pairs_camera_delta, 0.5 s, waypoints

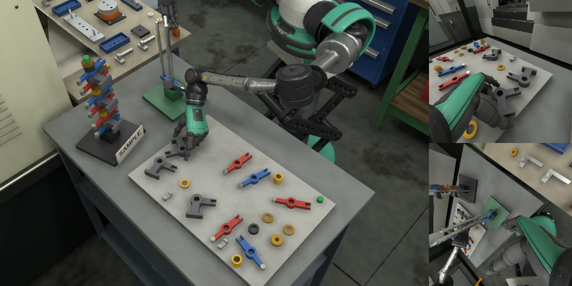R -133 -449 1444, 51 76 -41, -41 63 65, 96, tips 15 -12 123, 21 106 124, 4 106 125, -13 107 122, -28 104 102. L -106 8 1340, -42 71 57, -39 -71 59, 58, tips 15 3 124, 15 -96 126, 7 -43 74, -10 -40 66, -22 -39 60. Base. Camera 1079, -1 -63 -77

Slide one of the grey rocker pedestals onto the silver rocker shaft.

R: position x=+0 y=+0 z=+0 thumb thumb_x=+0 thumb_y=+0 thumb_z=+0 ring ring_x=+0 ring_y=+0 ring_z=+0 little little_x=+0 little_y=+0 little_z=+0 | L: position x=+0 y=+0 z=+0 grip=-14 thumb thumb_x=+0 thumb_y=-9 thumb_z=+0 index index_x=+0 index_y=+9 index_z=+0 middle middle_x=+0 middle_y=+0 middle_z=+0 ring ring_x=+0 ring_y=+0 ring_z=+0 little little_x=+0 little_y=+0 little_z=+0 | base forward=+0 left=+0 turn_left=+0.0
